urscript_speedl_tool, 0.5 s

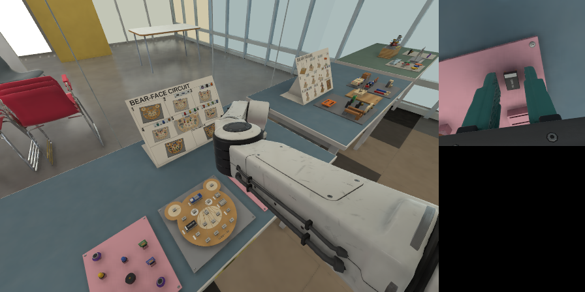R 145 558 554, 0 100 0, 82 0 57, 30. Base. Camera 584, 0 67 74, 100 0 0

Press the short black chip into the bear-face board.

speedl(in_tool([0.000, 0.000, 0.001, 0.00, 0.00, 0.00]), a=5)
rq_move(255)
set_base([0.000, 0.000, 0.000])
